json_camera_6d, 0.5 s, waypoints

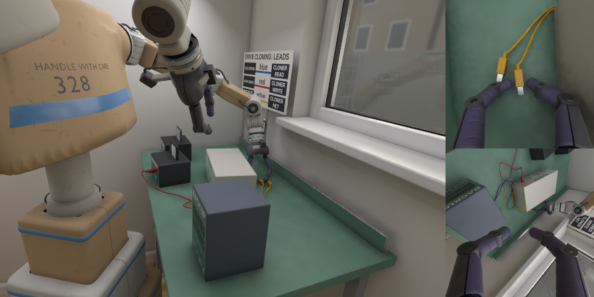R -29 -60 517, 20 52 83, 10 -86 51, 28, tips 0 -23 146, 0 22 147. L 148 120 986, 7 98 -18, -98 3 -21, 20, tips 0 18 146, 0 -18 146. Base. Camera 446, 4 -94 -33
{"right": {"position": [-0.029, -0.060, 0.517], "rotation": [-0.975, 0.023, 0.221, 0.095, -0.856, 0.508], "gripper": 0.028, "thumb": [0.000, -0.023, 0.146], "index": [0.000, 0.022, 0.147]}, "left": {"position": [0.148, 0.120, 0.986], "rotation": [0.196, -0.190, -0.962, -0.978, 0.032, -0.206], "gripper": 0.020, "thumb": [0.000, 0.018, 0.146], "index": [0.000, -0.018, 0.146]}, "base": [0.000, 0.000, 0.000]}

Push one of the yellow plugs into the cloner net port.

{"right": {"position": [-0.029, -0.060, 0.518], "rotation": [-0.975, 0.023, 0.221, 0.095, -0.856, 0.508], "gripper": 0.029, "thumb": [0.000, -0.023, 0.146], "index": [0.000, 0.022, 0.147]}, "left": {"position": [0.148, 0.121, 0.984], "rotation": [0.197, -0.190, -0.962, -0.978, 0.033, -0.206], "gripper": 0.013, "thumb": [0.000, 0.015, 0.146], "index": [0.000, -0.014, 0.146]}, "base": [0.000, 0.000, 0.000]}
